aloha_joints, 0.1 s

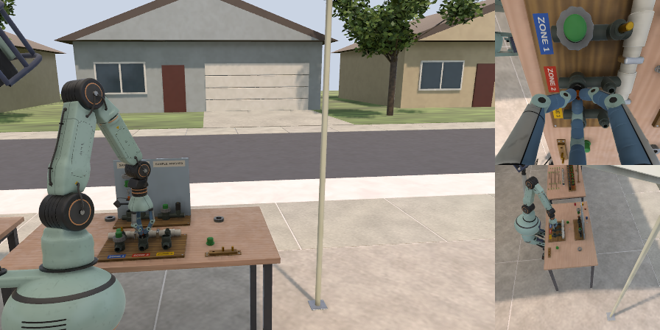R joints 32 6 137 12 28 -12, 246 -167 86, 0 0 -100, 86 -51 0, 5, tips 0 -10 146, 10 6 146, -8 5 147. Torso joints 160. Base. Camera -1206 -464 685, 97 -8 -23, -9 -100 -1
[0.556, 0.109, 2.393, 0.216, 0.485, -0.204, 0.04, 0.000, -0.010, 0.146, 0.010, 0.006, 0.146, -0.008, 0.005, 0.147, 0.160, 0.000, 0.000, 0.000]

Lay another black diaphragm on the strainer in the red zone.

[0.556, 0.121, 2.395, 0.222, 0.471, -0.211, 0.00, 0.000, -0.007, 0.145, 0.008, 0.004, 0.145, -0.004, 0.001, 0.145, 0.160, 0.000, 0.000, 0.000]
